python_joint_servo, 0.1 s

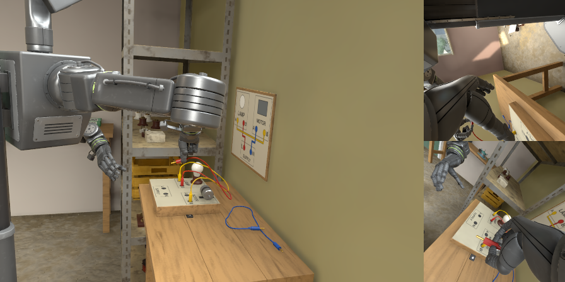R joints 98 80 -111 135 79 -43 6, 389 -208 201, -1 0 -100, 63 78 -1, 1, tips 15 29 90, 16 48 91, 6 38 52, -8 36 47, -18 35 43. L joints 15 56 -52 130 90 -40 -122, 310 40 113, 52 -63 -58, 77 64 0, 81, tips 13 10 103, 18 -89 104, 3 -90 105, -11 -90 102, -24 -88 86. Torso joints 772. Base. Camera -267 -942 492, 71 67 -21, 69 -72 7
right.servo_j([1.713, 1.402, -1.931, 2.352, 1.378, -0.759, 0.098])
right.gripper.move(0.001)
right.move_thumb(0.015, 0.029, 0.090)
right.move_index(0.016, 0.048, 0.091)
right.move_middle(0.006, 0.038, 0.052)
right.move_ring(-0.008, 0.036, 0.047)
right.move_little(-0.018, 0.035, 0.043)
left.servo_j([0.259, 0.976, -0.914, 2.269, 1.577, -0.705, -2.124])
left.gripper.move(0.081)
left.move_thumb(0.013, 0.010, 0.103)
left.move_index(0.018, -0.089, 0.104)
left.move_middle(0.003, -0.090, 0.105)
left.move_ring(-0.011, -0.090, 0.102)
left.move_little(-0.024, -0.088, 0.086)
torso.move(0.772)
base.move(0.000, 0.000, 0.000)

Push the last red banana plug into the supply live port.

right.servo_j([1.772, 1.271, -1.928, 2.402, 1.150, -0.812, 0.235])
right.gripper.move(0.000)
right.move_thumb(0.017, 0.043, 0.083)
right.move_index(0.018, 0.035, 0.083)
right.move_middle(0.006, 0.038, 0.053)
right.move_ring(-0.009, 0.036, 0.047)
left.servo_j([0.255, 0.974, -0.916, 2.264, 1.579, -0.702, -2.134])
torso.move(0.774)
